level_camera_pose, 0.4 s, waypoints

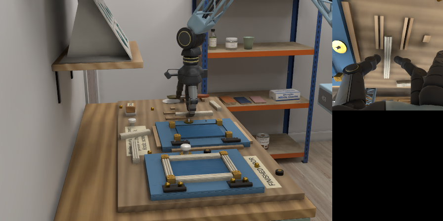R 90 453 1491, 0 100 3, -12 -3 99, 35, tips 0 -31 176, 30 125 157, 0 28 178, -30 124 157. Base. Camera 507, 0 30 95, 100 1 0
R522613623500600503488497599035t500500500i500500500m500500500r500500500 B500500500

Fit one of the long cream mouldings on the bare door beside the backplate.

R523617623500600503488497599035i500499501
